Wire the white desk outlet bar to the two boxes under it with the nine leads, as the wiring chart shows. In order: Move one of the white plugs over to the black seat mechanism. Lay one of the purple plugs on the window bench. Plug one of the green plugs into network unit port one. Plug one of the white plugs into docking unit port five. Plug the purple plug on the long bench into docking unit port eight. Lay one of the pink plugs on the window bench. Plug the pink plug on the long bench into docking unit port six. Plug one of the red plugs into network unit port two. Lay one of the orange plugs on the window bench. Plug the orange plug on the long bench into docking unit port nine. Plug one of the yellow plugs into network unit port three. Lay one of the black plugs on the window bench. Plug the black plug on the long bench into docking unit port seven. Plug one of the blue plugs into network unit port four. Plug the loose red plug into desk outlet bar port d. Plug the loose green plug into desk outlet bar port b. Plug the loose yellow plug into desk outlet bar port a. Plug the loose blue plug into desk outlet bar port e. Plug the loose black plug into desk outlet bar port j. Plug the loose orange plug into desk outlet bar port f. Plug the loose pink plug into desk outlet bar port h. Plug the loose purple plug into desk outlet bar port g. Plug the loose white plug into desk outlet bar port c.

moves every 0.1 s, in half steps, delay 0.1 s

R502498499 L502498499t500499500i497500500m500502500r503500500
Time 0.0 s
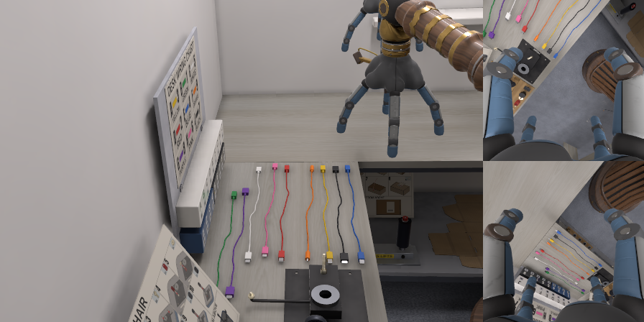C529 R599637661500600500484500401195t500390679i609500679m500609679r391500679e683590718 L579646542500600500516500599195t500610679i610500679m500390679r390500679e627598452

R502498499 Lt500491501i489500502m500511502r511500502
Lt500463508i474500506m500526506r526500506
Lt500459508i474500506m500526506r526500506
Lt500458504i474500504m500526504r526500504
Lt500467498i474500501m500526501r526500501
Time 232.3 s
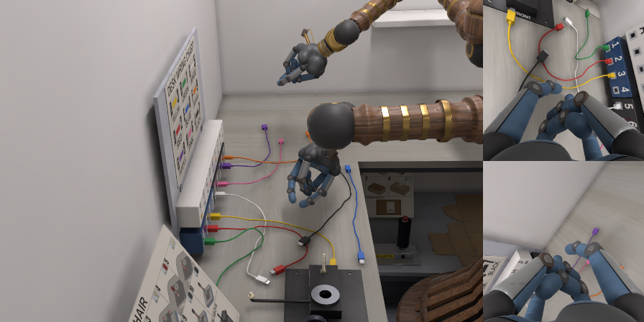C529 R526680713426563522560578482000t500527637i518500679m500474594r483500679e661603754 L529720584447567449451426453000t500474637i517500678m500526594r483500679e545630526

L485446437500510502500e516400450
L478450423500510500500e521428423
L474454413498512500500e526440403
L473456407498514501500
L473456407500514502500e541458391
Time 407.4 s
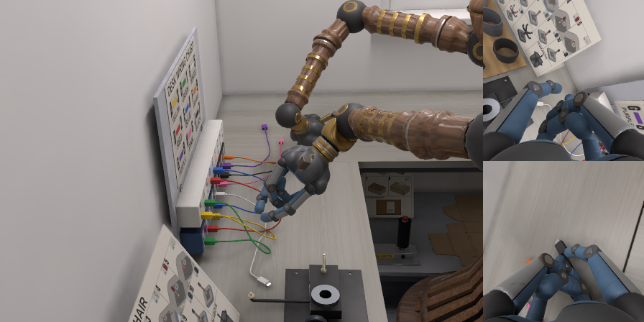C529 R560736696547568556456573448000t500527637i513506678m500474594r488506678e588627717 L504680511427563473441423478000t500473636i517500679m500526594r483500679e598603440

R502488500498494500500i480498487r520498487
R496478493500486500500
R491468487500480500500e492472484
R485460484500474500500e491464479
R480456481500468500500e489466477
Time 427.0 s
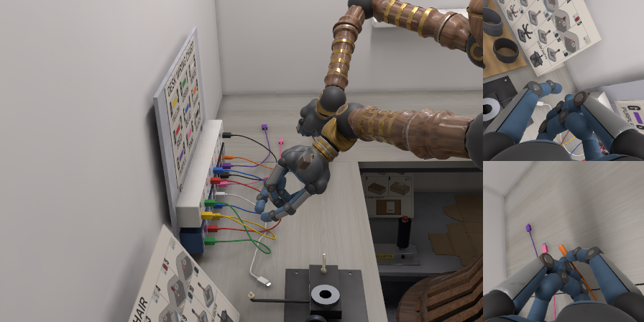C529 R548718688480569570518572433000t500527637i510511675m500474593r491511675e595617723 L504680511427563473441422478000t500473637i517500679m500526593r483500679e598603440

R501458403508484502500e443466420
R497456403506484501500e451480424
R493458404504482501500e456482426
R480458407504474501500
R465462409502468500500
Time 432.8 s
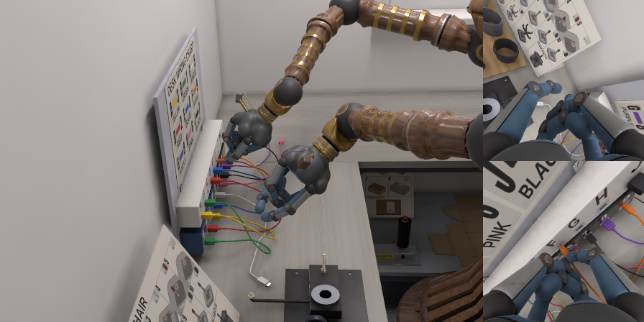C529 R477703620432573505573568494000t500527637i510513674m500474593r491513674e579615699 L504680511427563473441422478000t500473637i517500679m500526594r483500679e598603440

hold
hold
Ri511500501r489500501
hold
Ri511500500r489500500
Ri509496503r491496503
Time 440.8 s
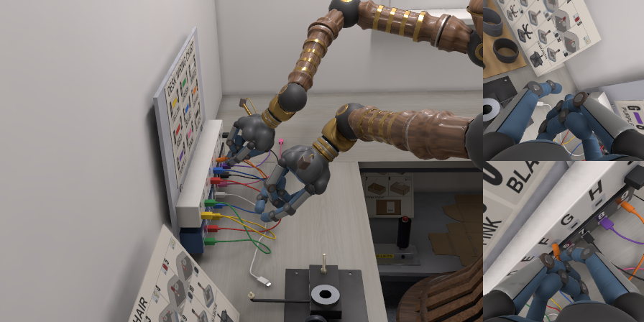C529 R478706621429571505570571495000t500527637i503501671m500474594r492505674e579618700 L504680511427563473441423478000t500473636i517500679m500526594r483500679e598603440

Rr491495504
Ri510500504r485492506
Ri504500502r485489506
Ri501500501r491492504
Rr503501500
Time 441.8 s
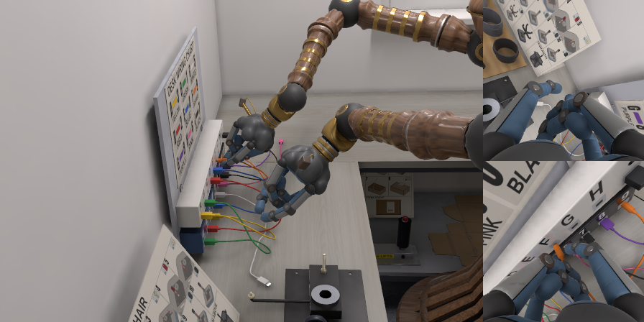C529 R478706621429571505570571495000t500527637i517500679m500474594r482499679e579618700 L504680511427563473441423478000t500473637i517500679m500526594r483500679e598603440

hold
R511492498
R516488494
R513490497
R506496499
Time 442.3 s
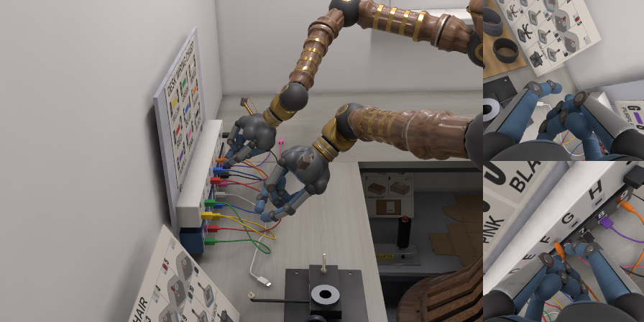C529 R480705620429571505570571494000t500527637i517500679m500474593r482499679e579617700 L504680511427563473441422478000t500473637i517500679m500526593r483500679e598603440

hold
hold
Ri488500496r512501497
Ri478500486r522501486
Ri478500486r522500486
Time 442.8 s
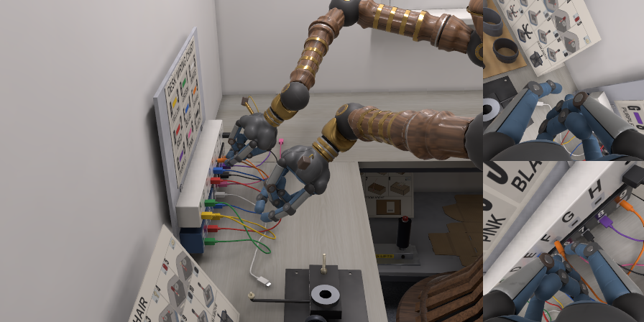C529 R480705620429571505570571494000t500527636i512500678m500474593r488500678e579617700 L504680511427563473441423478000t500473637i517500679m500526593r483500679e598603440

Ri479500485r521500485
Ri479501485r521501485
R504498501
hold
hold
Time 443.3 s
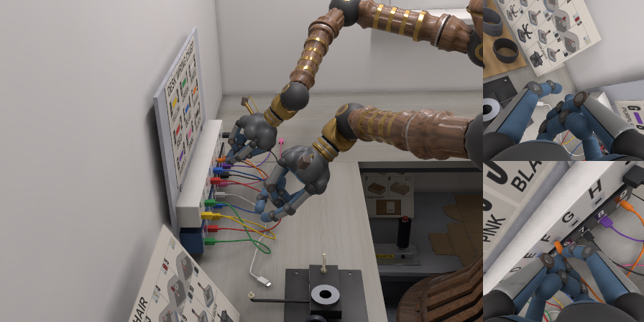C529 R480705620429571505570571494000t500527636i510500676m500474594r490500676e579617700 L504680511427563473441423478000t500473636i517500679m500526593r483500679e598603440

hold
R501500502
R499502504
R493500504
R487498503
R483496504
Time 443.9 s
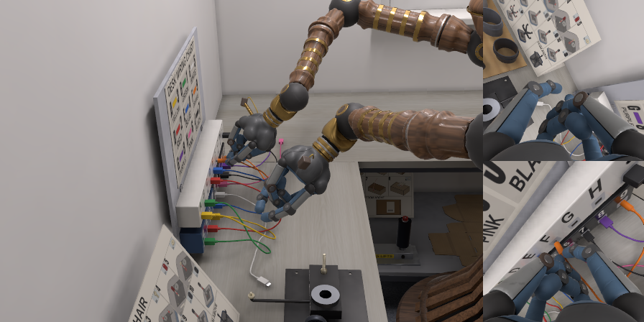C529 R479706620430571505571571495000t500527637i510502676m500474593r490503675e579618700 L504680511427563473441422478000t500473637i517500679m500526593r483500679e598603440

R480498505500502502500
R480498505
R485498504
R486496505i479495486r520495486
R486496505
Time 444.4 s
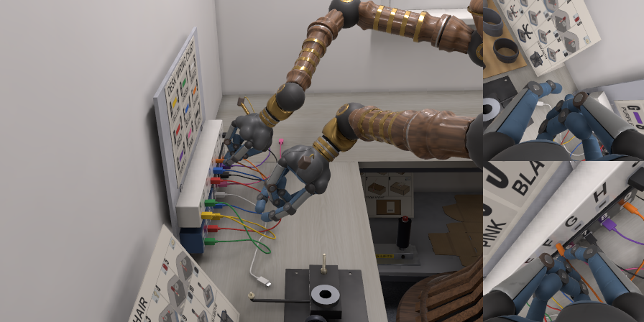C529 R477705620430571506570571494000t500527637i510506675m500474593r490506675e578618699 L504680511427563473441422478000t500473636i517500679m500526594r483500679e598603440

R486494505r520493486
Ri479494486r521494486
hold
R488498505
hold
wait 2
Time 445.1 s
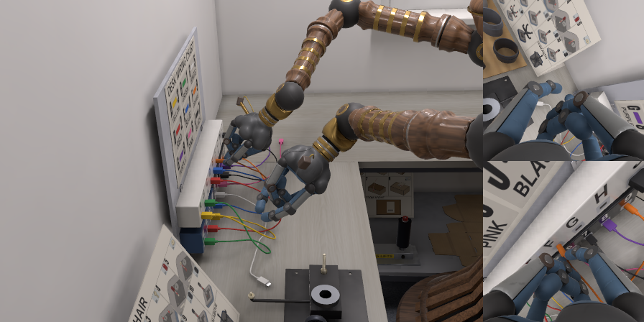C529 R476705620430571506571571494000t500527637i510508675m500474593r490508675e578618699 L504680511427563473441422478000t500473636i517500679m500526594r483500679e598603440

hold
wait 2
R495500503
R501500502
R507502504
R510500502
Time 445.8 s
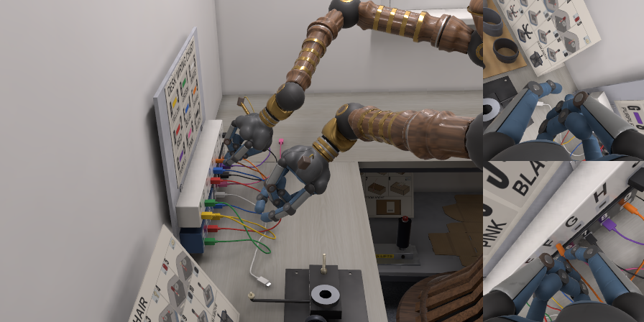C529 R477705620429571506570571494000t500527637i510505675m500474593r490505675e578618699 L504680511427563473441423478000t500473637i517500679m500526593r483500679e598603440

R508498502
hold
hold
hold
hold
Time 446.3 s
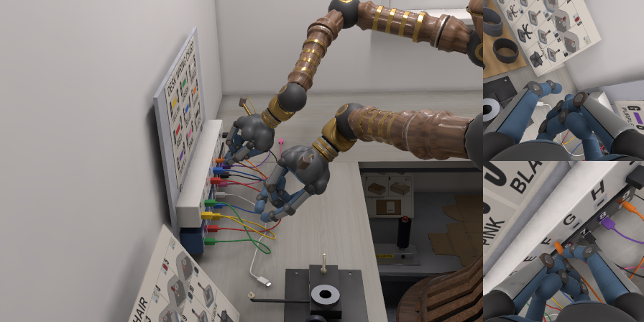C529 R478706620429570506570571494000t500527637i510501675m500474594r490502675e578618700 L504680511427563473441423478000t500473637i517500679m500526594r483500679e598603440

hold
R503496503
hold
hold
hold
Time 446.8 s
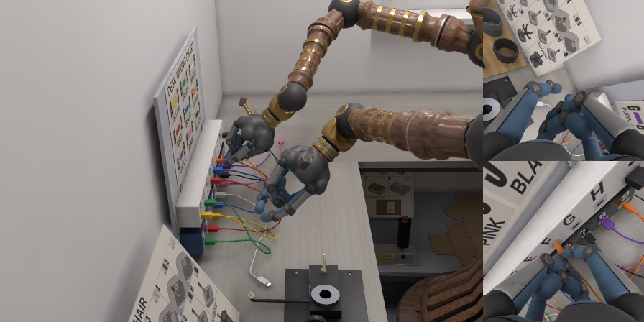C529 R478705620429570506570571494000t500527637i510501675m500474594r490501675e579618700 L504680511427563473441423478000t500473636i517500679m500526593r483500679e598603440

Ri511500501r489500501
hold
Rr489500500
Ri509500502r492500502
Ri501499502r499499503
Ri498499502r504499502
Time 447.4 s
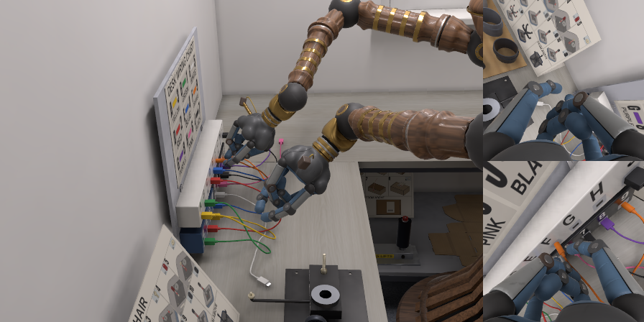C529 R478705620429570506570571494000t500527636i522501677m500474594r478501677e579618700 L504680511427563473441423478000t500473637i517500679m500526593r483500679e598603440

Ri496499501r505499501
Rr504499500
Ri498500500
Rr501500501
hold
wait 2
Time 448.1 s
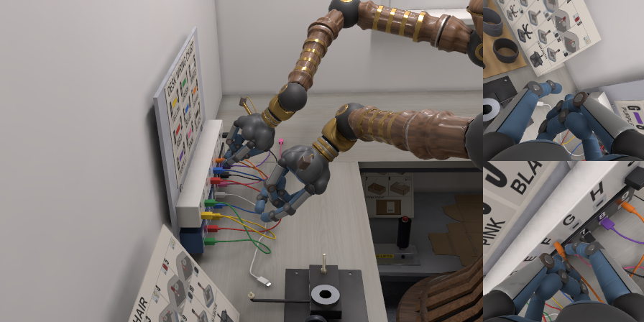C529 R478705620429570506570571494000t500527637i518500678m500474593r483500679e579618700 L504680511427563473441423478000t500473637i517500679m500526593r483500679e598603440

hold
R502500500e498496493
Re498496493
hold
hold
R512480503
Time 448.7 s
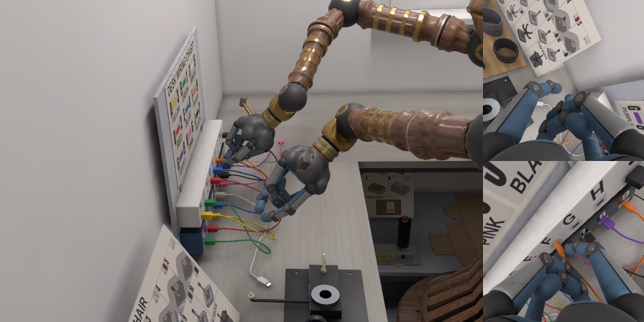C529 R478706620429570506570571494000t500527637i518500678m500474593r483500679e579617699 L504680511427563473441423478000t500473636i517500679m500526593r483500679e598603440

R526462502
R547452501500502500500
R563452503500504500500
R570458517500512500500
R570468535500522500500
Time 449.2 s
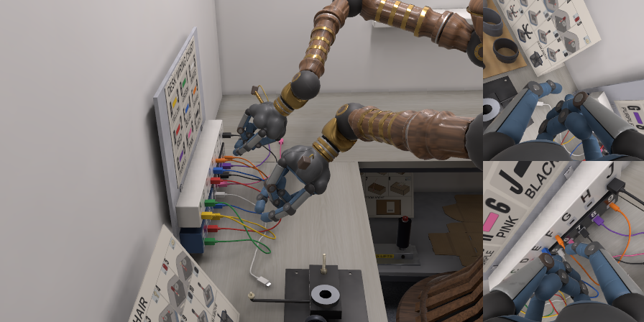C529 R491694622429570509569572491000t500527637i518500678m500474593r483500679e583608704 L504680511427563473441422478000t500473637i517500679m500526593r483500679e598603440

R554480550500532500500e509478504
R537492558500536498500e503484497
R528498562500538498500
R526500564500538500500
R525500566502538500500
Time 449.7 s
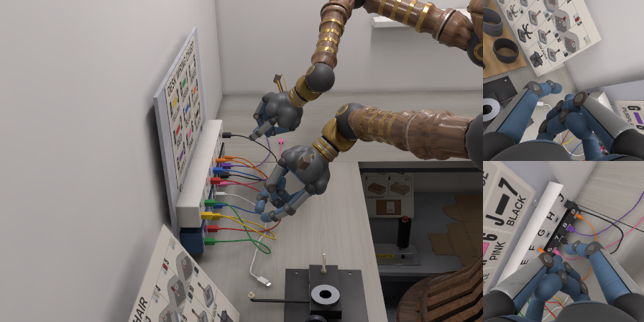C529 R502692637435570530563572469000t500527636i518500678m500474593r483500679e586605706 L504680511427563473441423478000t500473636i517500679m500526594r483500679e598603440

R525500566502540500500
R523500565502540500500
R524502563502538499500e497504497
R523500565502538499500e499502498
R521500565502540500500e498504500
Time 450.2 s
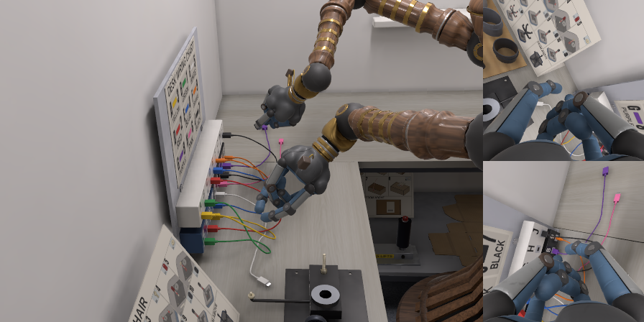C529 R508692655449569551549572450000t500527637i518500678m500474593r483500679e587605707 L504680511427563473441423478000t500473637i517500679m500526593r483500679e598603440

R521500565500540500500
R521500565500538500500
R521500565502538500500
R523500567502538500500
R521498567502538500500e502510509
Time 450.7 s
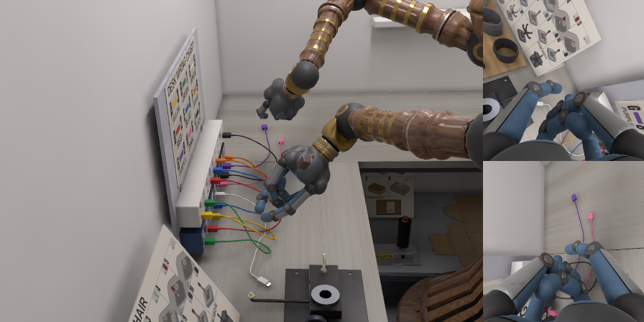C529 R514692673470569566527572437000t500527636i518500678m500474593r483500679e588608711 L504680511427563473441423478000t500473637i517500679m500526594r483500679e598603440

R521498565502538499500e502508507
R521500565502536499500e502514509
R521506565500536500500e503500505
R520520562500534500500e499492496
R516538551502530500500e495510497
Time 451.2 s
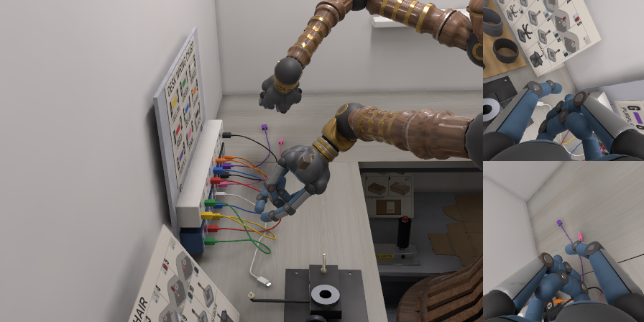C529 R521694691494569572505573431000t500527637i518500678m500474593r483500679e590607713 L504680511427563473441422478000t500473637i517500679m500526593r483500679e598603440

R510560533502520500500e486538497
R507576520500510500500
R504584509
R503584503
R502582499500500500500e482552487
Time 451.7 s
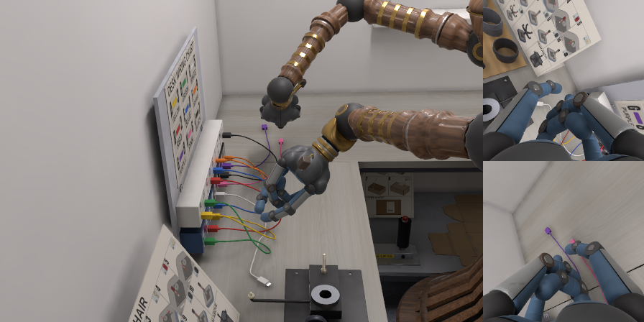C529 R522715696502568573498573432000t500527636i518500678m500474593r483500679e586621713 L504680511427563473441423478000t500473637i517500679m500526593r483500679e598603440

R502574499
R502552500
R502532500
R502514500
hold
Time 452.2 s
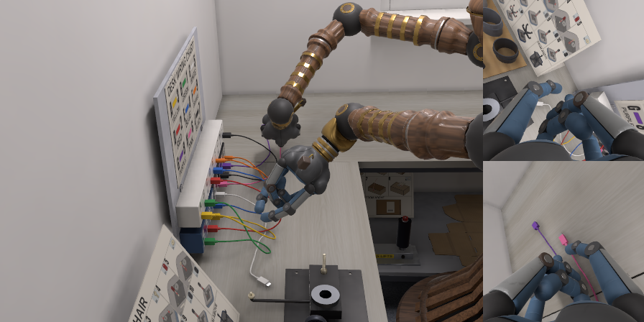C529 R522728696502568573498573432000t500527637i518500678m500474593r483500679e584629711 L504680511427563473441423478000t500473637i517500679m500526593r483500679e598603440

hold
hold
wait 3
R502508511500502500500
R504516519500504500500
R504524528500508500500
